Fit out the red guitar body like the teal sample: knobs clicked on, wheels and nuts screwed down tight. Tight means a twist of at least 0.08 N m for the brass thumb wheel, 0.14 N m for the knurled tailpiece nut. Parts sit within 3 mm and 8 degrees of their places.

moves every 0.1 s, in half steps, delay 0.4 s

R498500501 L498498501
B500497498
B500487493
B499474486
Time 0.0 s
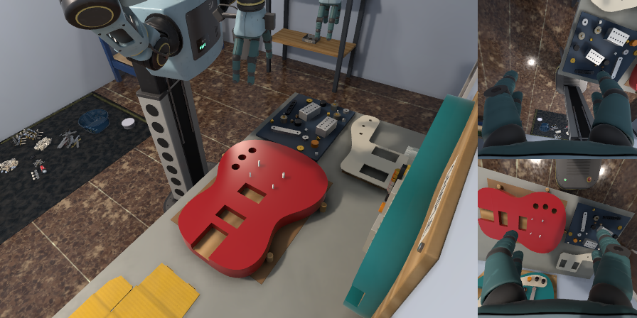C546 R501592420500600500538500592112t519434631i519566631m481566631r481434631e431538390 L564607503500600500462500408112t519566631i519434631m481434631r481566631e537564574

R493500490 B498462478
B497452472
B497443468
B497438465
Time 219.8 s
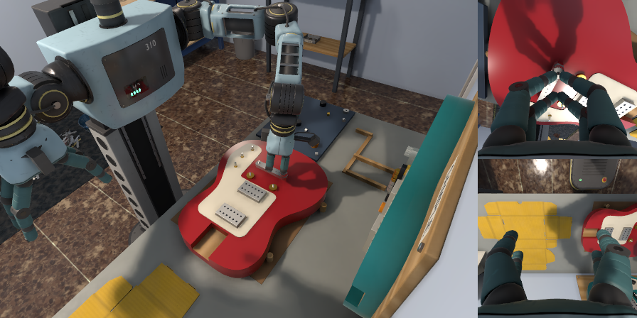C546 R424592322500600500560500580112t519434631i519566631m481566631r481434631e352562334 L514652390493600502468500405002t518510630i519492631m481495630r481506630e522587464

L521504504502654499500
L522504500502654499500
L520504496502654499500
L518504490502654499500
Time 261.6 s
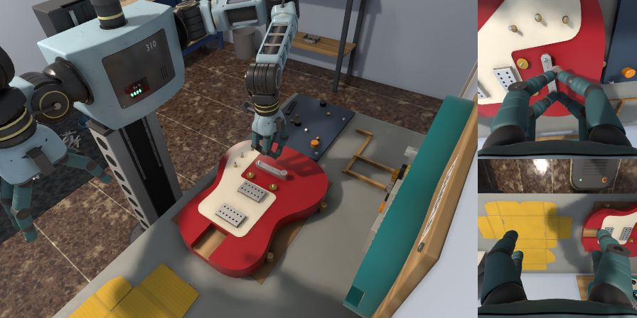C546 R424592322500600500560500580112t519434631i519566631m481566631r481434631e352562334 L510647398507600495568499573002t518508631i519490632m481494630r481506630e523578475

hold
hold
hold
hold
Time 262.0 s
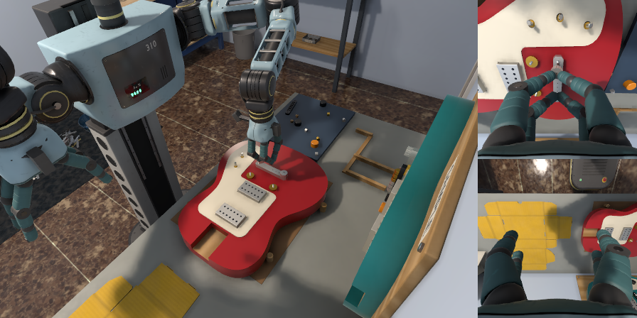C546 R424592322500600500560500580112t519434631i519566631m481566631r481434631e352562334 L508649396508600495559499580002t518508631i519490632m481494630r481506630e523579472

hold
L500500504
L500500506
hold
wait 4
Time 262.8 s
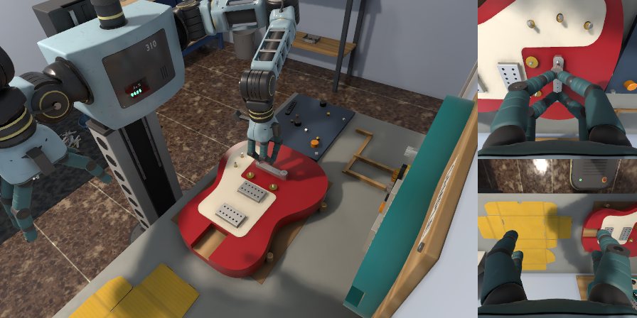C546 R424592322500600500560500580112t519434631i519566631m481566631r481434631e352562334 L508649397507600495560500580002t518508631i519490632m481494630r481506630e523579472

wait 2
L496500506
L492502508e499496498
L491502510e499496498
L491502510e499496498
L494502507
L498504505
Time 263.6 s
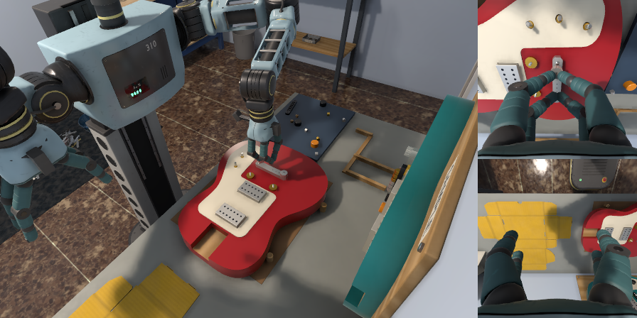C546 R424592322500600500560500580112t519434631i519566631m481566631r481434631e352562334 L507649397507600495560500580002t518508631i519490632m481494630r481506630e523579472

L499504503
L499504503
L499506503
L499508503
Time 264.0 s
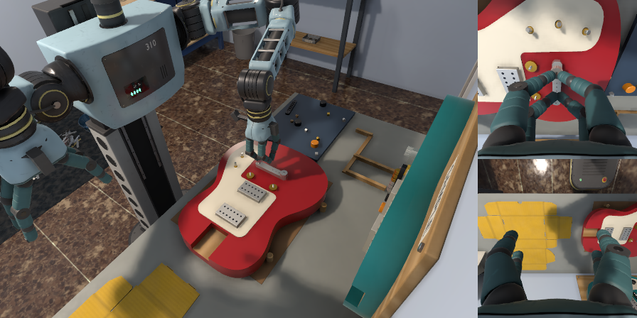C546 R424592322500600500560500580112t519434631i519566631m481566631r481434631e352562334 L506649398507600495560500580002t518508631i519490632m481494630r481506630e523578473

L499510503
L499510503
hold
hold
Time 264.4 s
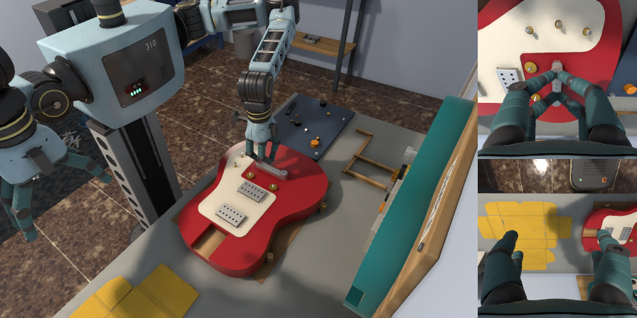C546 R424592322500600500560500580112t519434631i519566631m481566631r481434631e352562334 L506650398507600495560500580002t518508631i519490632m481494630r481506630e523579473

hold
L499506503
L499508503500502500500
L498508501500522500500
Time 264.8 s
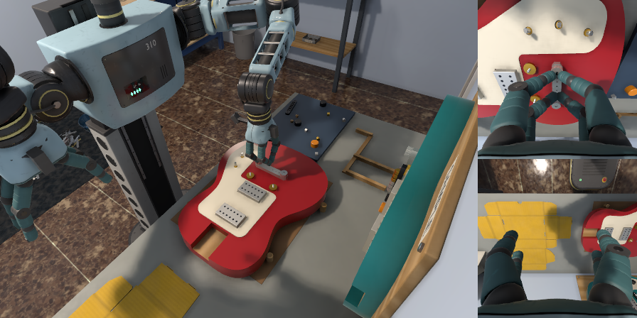C546 R424592322500600500560500580112t519434631i519566631m481566631r481434631e352562334 L506652398507600495560500580002t518508631i519490631m481494630r481506630e523579473

L495508498500548500500
L491508495500588500500
L486508493500618500500
L482508494500640500500
L480508498499650498500e500506500
L477508503499652498500e500504500
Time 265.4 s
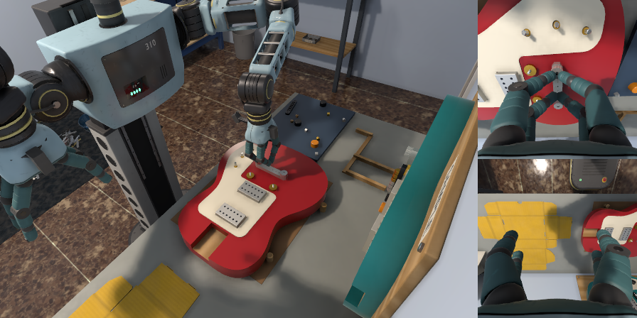C546 R423592322500600500560500580112t519434631i519566631m481566631r481434631e352562334 L506652397506600494570500571002t518508631i519490631m481494630r481506630e523580473

L479508507498654501500e501506502
L479508511500654500500
L482508514498654501500
L484508518498654501500
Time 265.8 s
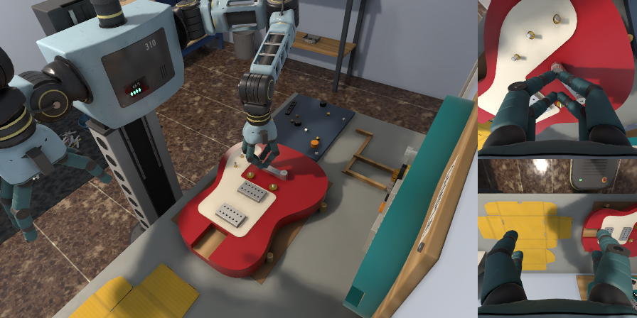C546 R423592322500600500560500580112t519434631i519566631m481566631r481434631e352562334 L503652396501600492600500505002t518508631i519490631m481494630r481506630e523581473

L487506521500654500500
L492506523501654502500
L497506525501654502500
L502506525501654502500e500500500
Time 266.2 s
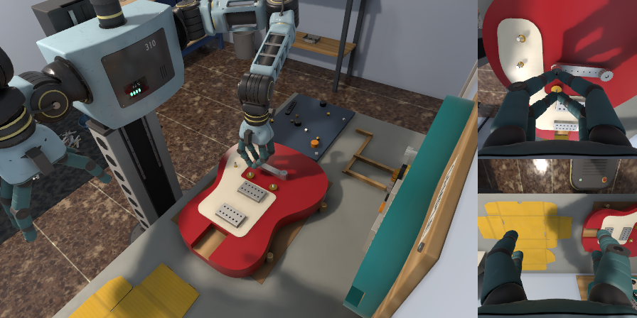C546 R423592322500600500560500580112t519434631i519566631m481566631r481434631e352562334 L499652397495600494571500429002t518508631i519490631m481494630r481506630e523582473

L506506526501654502500
L509506522501654502500
L513506521501654502500
L518506516501654502500
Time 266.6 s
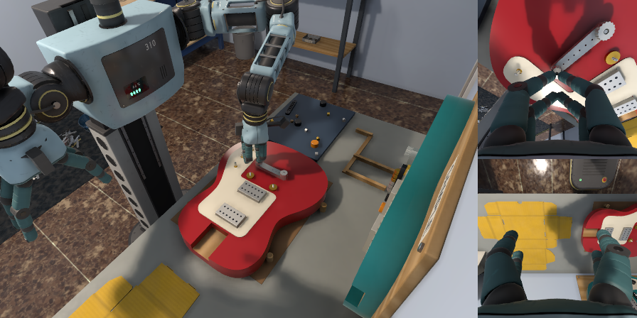C546 R423592322500600500560500580112t519434631i519566631m481566631r481434631e352562334 L498652400492600501495500400002t518508631i519490631m481494630r481506630e523583472

L521506513501654502500
L521506509501654502500e500496500
L521506504500654500500
L522506500500654500500
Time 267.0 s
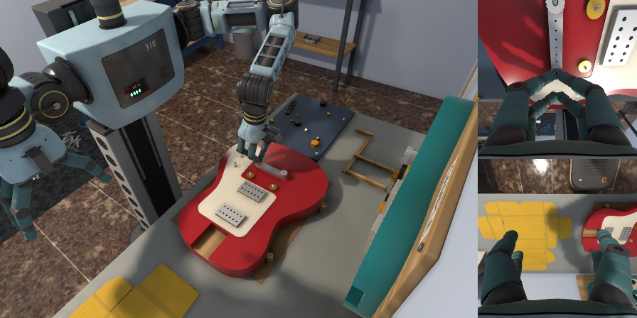C546 R423592322500600500560500580112t519434631i519566631m481566631r481434631e352562334 L499652404495600507423500437002t518508631i519490631m481494630r481506630e523583472

L522506495502654499500
L520506490502654499500
L516506487502654499500
L513506484502654499500e500494500
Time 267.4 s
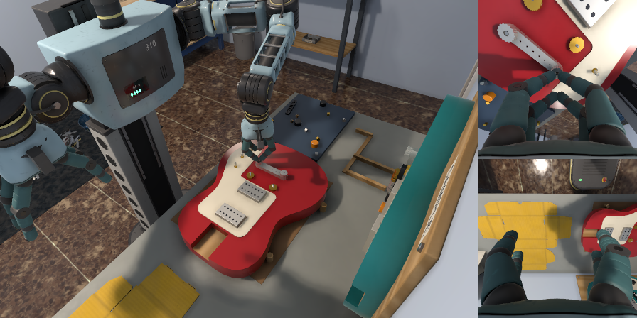C546 R423592322500600500560500580112t519434631i519566631m481566631r481434631e352562334 L502652405501600508400500505002t518508631i519490631m481494630r481506630e523582472

L508506484502650499500
L505506485502630499500
L501506487500604500500
L500506494499566498500
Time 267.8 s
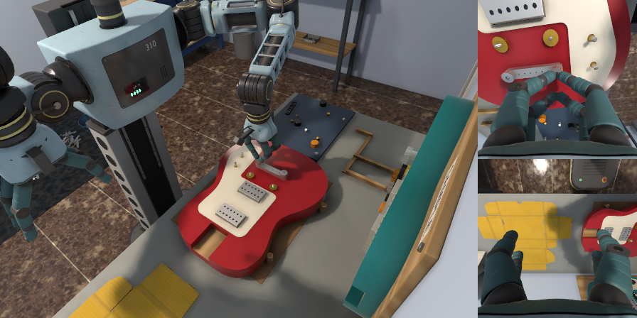C546 R424592322500600500560500580112t519434631i519566631m481566631r481434631e352562334 L506652403507600505437500577002t518508631i519490631m481494630r481506630e523582473

L499506498499536498500
L500506500
hold
hold
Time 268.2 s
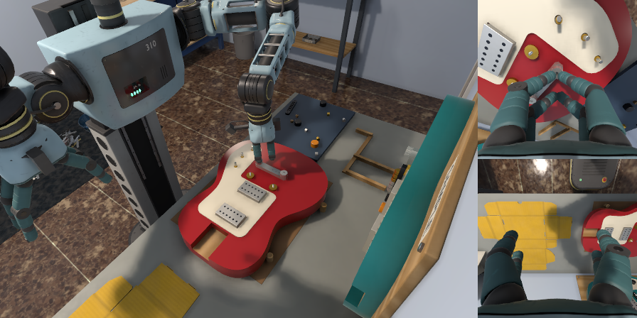C546 R424592322500600500560500580112t519434631i519566631m481566631r481434631e352562334 L507652400508600500505500600002t518508631i519490631m481494630r481506630e523582473

hold
L501504502t501492497i500513495m500508496r500492496
L501500502t501498498i500506497m500501498r500499498
L501498502t501504499i500498499m500494500r500506500
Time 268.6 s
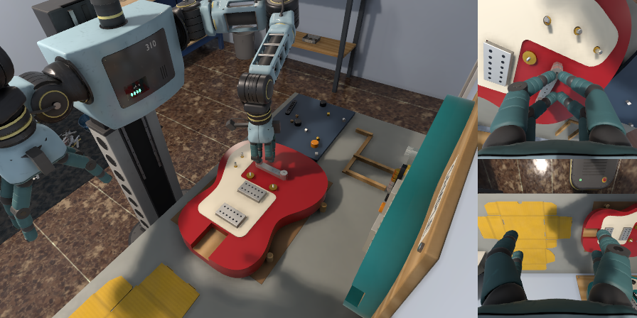C546 R424592322500600500560500580112t519434631i519566631m481566631r481434631e352562334 L507652400509600498521500598002t518508631i519490631m481494630r481506630e523582473

L501496502500496500500t500507500i500495500m500491501r500509501
L500494506500476500500i500494501
L500494511500450500500
L500496515500414500500i500498500
L497498519500384500500
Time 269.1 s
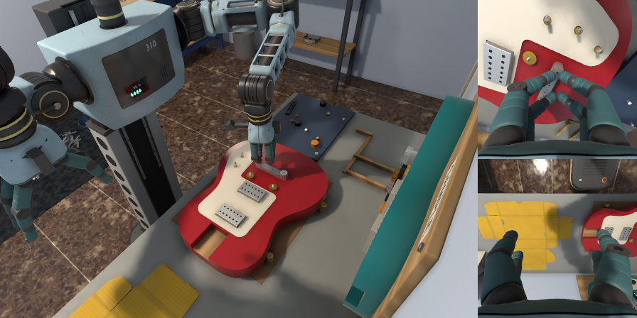C546 R424592322500600500560500580112t519434631i519566631m481566631r481434631e352562334 L507652400509600498521500598004t519510630i519490630m481491630r481509630e523582473

L493500520500364500500
L490500522499356498500e500496500
L486500519499352498500
L484500518499352498500
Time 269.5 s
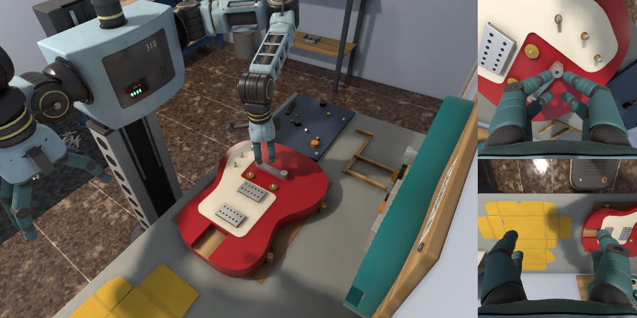C546 R424592322500600500560500580112t519434631i519566631m481566631r481434631e352562334 L507651401509600501491500600014t518515631i519485631m481485631r481515631e523582473

L479500513500350500500
L478500509500350500500
L477500503500350500500
L478500500500350500500e501502502
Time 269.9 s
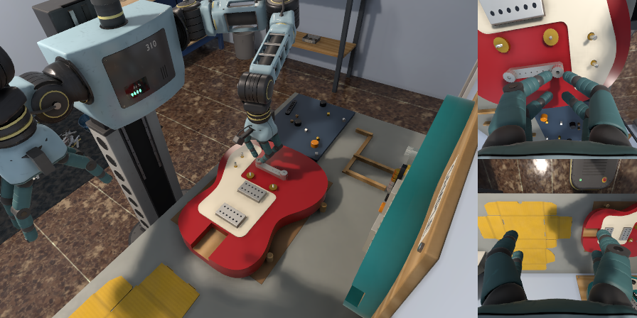C546 R424592322500600500560500580112t519434631i519566631m481566631r481434631e352562334 L505651404506600507423500564014t518515631i519485631m481485631r481515631e523582473

L479500496500350500500e500498500
L480500493498350501500e499498498
L484500487500350500500e500498500
L487500484500350500500e500498500
